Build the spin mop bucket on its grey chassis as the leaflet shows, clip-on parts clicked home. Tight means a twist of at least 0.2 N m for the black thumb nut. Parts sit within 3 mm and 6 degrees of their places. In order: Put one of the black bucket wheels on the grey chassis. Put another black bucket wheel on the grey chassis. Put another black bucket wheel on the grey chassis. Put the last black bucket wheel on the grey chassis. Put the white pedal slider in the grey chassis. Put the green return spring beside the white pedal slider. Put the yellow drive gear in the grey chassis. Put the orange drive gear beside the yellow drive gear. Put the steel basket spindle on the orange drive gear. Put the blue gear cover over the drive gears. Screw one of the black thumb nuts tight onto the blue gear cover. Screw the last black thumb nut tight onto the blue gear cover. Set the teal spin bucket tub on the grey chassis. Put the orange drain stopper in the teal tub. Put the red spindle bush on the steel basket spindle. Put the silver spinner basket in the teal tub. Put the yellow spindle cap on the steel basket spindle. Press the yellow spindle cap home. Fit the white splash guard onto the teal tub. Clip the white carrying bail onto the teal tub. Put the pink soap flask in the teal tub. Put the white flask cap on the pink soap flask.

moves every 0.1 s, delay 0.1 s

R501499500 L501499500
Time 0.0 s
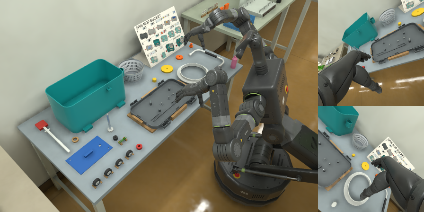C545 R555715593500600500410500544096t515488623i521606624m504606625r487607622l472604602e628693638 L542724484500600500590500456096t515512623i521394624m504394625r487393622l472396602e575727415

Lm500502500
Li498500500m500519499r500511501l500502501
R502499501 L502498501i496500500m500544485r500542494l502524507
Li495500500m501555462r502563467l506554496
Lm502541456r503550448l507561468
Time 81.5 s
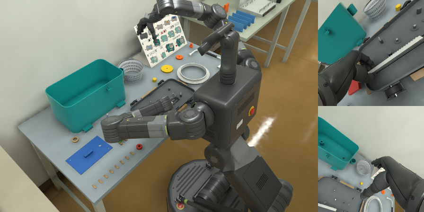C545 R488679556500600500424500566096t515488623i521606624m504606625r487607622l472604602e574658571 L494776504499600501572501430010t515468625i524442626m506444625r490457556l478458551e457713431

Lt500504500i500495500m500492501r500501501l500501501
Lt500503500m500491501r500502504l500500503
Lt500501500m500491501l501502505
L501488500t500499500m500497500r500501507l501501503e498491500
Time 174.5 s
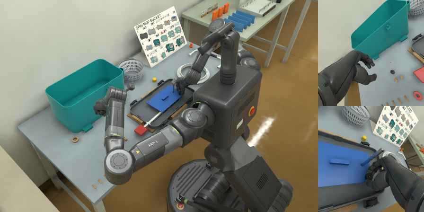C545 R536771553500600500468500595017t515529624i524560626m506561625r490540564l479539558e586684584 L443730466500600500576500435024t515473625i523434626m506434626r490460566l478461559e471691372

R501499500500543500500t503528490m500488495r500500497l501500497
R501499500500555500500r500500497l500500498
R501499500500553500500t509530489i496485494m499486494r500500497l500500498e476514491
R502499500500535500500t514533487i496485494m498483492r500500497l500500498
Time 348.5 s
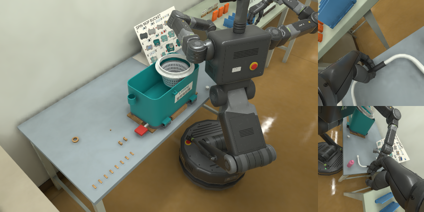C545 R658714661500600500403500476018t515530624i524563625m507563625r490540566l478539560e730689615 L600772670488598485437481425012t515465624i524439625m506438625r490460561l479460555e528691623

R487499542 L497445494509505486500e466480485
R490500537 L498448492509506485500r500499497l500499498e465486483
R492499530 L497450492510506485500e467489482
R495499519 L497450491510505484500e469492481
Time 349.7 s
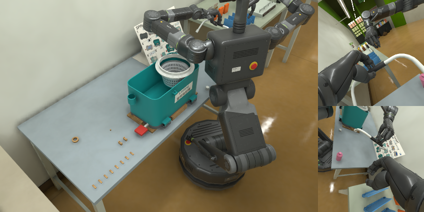C545 R652714682500600500403500476018t515530624i524563625m507563625r490540566l478539560e719685631 L600713661549585521433552447012t515465624i524439625m506439625r490457556l478459551e492681601

L497455485508505486500
L498460486507504489500
L498467489506503491500
L499477492504502494500
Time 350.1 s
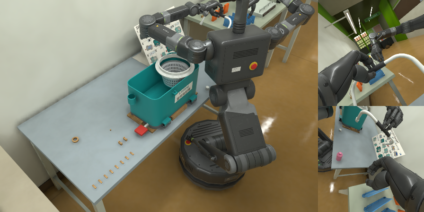C545 R652714682500600500403500476018t515530624i524563625m507563625r490540566l478539560e719685631 L599695656564572526440568458012t515465624i524439625m506439625r490457556l478459551e487685595

L499489495
hold
hold
hold
B499502502
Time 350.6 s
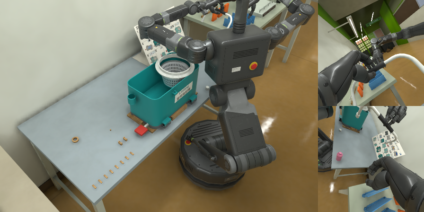C545 R652714682500600500403500476018t515530624i524563625m507563625r490540566l478539560e719685631 L599691655567569527442571460012t515465624i524439625m506439625r490457556l478459551e486687594

B496507506
B492516513
B487525520
B482534527
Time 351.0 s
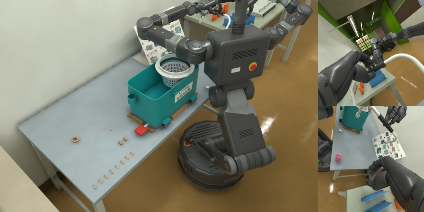C545 R647715680500600500403500474018t515530624i524563625m507563625r490540566l478539560e715685631 L594691652566569528443571459012t515465624i524439625m506439625r490457556l478459551e483687590

B477541533
B473547539
B470552544
R501499499 Lt501482493i498510496m500511495 B467557548
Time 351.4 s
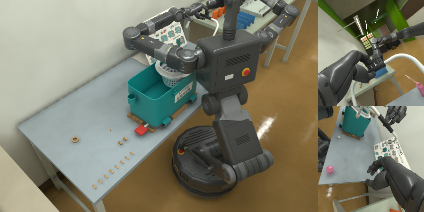C545 R620714668500600500406501465018t515530624i524563625m507563625r490540566l478539560e696685627 L570691635563569535448571454012t515465624i524439625m506439625r490457556l478459551e467687565

B465560551
B464562552
B463564554
B463564553
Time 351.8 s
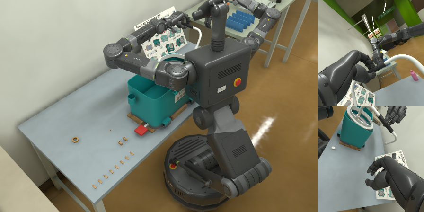C545 R584714647500600500413501451018t515530624i524563625m507563625r490540566l478539560e665685618 L539691607558569544455571447012t514466624i523440624m507439625r490457556l478459551e448687524

B464562552
B466560550
B467557548
B470552544
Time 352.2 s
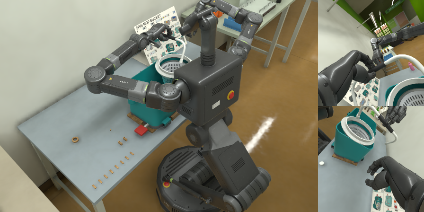C545 R550714620500600500421501439018t515530624i524563625m507563625r490540566l478539560e635685603 L513691574551569552463571441012t514466624i523440624m507439625r490457556l478459551e435687479

B474546539
B478540533
B482532526
B487524520
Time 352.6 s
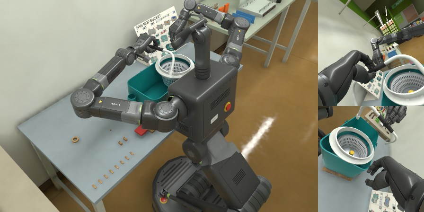C545 R529714598501600501428501431018t515530624i524563625m507563625r490540566l478539560e614685589 L496691548545569557470572437012t514466624i523440624m507439625r490457556l478459551e429687443

B492515513
B497507506
hold
hold
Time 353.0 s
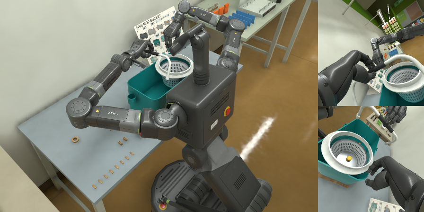C545 R523714591500600501430501429018t515530624i524563625m507563625r490540566l478539560e606685583 L492691540543569558472572436012t514466624i523440624m507439625r490457556l478459551e428687429

hold
hold
Lt502480493i499508498m499509496
hold
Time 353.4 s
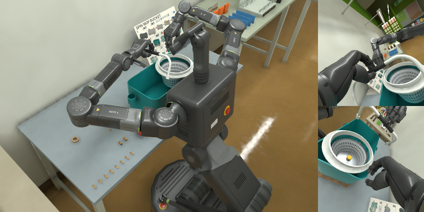C545 R523714591500600500430500429018t515530624i524563625m507563625r490540566l478539560e606685583 L492691541543569558472571436012t514466624i523440624m507439625r490457556l478459551e428687430

hold
hold
L503500494504501499500
L505501488507502497500
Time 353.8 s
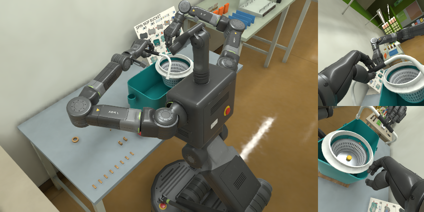C545 R523714591500600500430500429018t515530624i524563625m507563625r490540566l478539560e606685583 L492691541543569558472572436012t514466624i524440625m507439625r490457556l478459551e428687429

L507502484511503495500
L507502484513504494500
L508504484514505493500
L507505485515505493500
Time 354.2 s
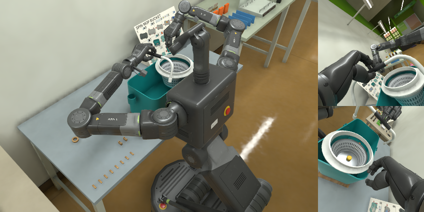C545 R523714591500600500430500429018t515530624i524563625m507563625r490540566l478539560e606685583 L495691535550556566474582450012t514466624i524440625m507439625r490457556l478459551e427699426

L507506486515504493500
L508506486515504494500
L507508486514504494500
L506510488513504494500
